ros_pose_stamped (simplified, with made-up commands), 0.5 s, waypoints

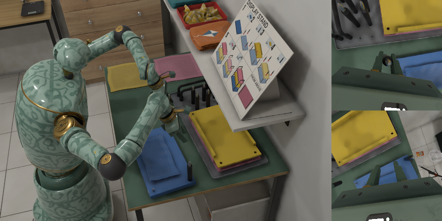R 585 -325 196, 42 -6 -91, -15 -99 0, 38. L 592 -49 137, 41 -10 -91, -26 -96 -1, 21. Base. Camera 364 -1288 1237, 12 73 -67, 97 -22 -7
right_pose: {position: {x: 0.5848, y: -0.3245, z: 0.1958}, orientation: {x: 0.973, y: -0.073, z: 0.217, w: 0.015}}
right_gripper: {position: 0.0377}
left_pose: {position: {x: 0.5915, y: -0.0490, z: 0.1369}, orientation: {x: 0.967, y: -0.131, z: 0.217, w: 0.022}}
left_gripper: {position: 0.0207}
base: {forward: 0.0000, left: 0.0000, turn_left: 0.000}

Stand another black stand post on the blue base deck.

right_pose: {position: {x: 0.5851, y: -0.3246, z: 0.1957}, orientation: {x: 0.973, y: -0.073, z: 0.217, w: 0.015}}
left_pose: {position: {x: 0.5589, y: -0.0882, z: 0.1271}, orientation: {x: 0.955, y: -0.199, z: 0.217, w: 0.044}}
left_gripper: {position: 0.0005}
base: {forward: -0.0001, left: -0.0001, turn_left: 0.000}
